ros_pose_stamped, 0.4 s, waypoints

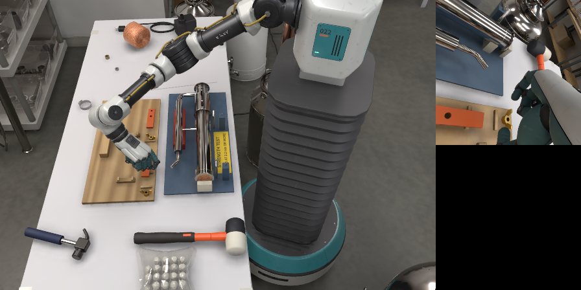R 353 -502 826, 13 3 -99, 5 100 4, 28, tips 15 17 107, 16 76 107, 6 44 74, -10 40 66, -22 39 59. Base. Camera 1044 -18 1870, -62 -20 -76, -31 95 0
pose: {position: {x: 0.3531, y: -0.5016, z: 0.8262}, orientation: {x: 0.026, y: 0.997, z: 0.016, w: 0.066}}
gripper: {position: 0.0276}
thumb: {thumb_x: 0.0155, thumb_y: 0.0174, thumb_z: 0.1068}
index: {index_x: 0.0161, index_y: 0.0762, index_z: 0.1074}
middle: {middle_x: 0.0062, middle_y: 0.0437, middle_z: 0.0743}
ring: {ring_x: -0.0100, ring_y: 0.0398, ring_z: 0.0657}
little: {little_x: -0.0215, little_y: 0.0391, little_z: 0.0594}
base: {forward: 0.0000, left: 0.0000, turn_left: 0.000}

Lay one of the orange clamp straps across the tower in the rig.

pose: {position: {x: 0.3018, y: -0.5184, z: 0.8167}, orientation: {x: -0.153, y: 0.987, z: 0.008, w: 0.053}}
gripper: {position: 0.0279}
thumb: {thumb_x: 0.0165, thumb_y: 0.0175, thumb_z: 0.1068}
index: {index_x: 0.0157, index_y: 0.0765, index_z: 0.1075}
middle: {middle_x: 0.0062, middle_y: 0.0437, middle_z: 0.0744}
ring: {ring_x: -0.0101, ring_y: 0.0399, ring_z: 0.0656}
little: {little_x: -0.0212, little_y: 0.0393, little_z: 0.0596}
base: {forward: 0.0001, left: 0.0000, turn_left: 0.000}
